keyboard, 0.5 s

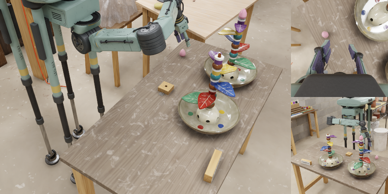R 205 836 1375, 32 93 19, 51 0 -86, 54. Base. Camera 998, 0 67 74, 100 0 0

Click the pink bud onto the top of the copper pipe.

> d8 f69 w79 i1 e3 l1
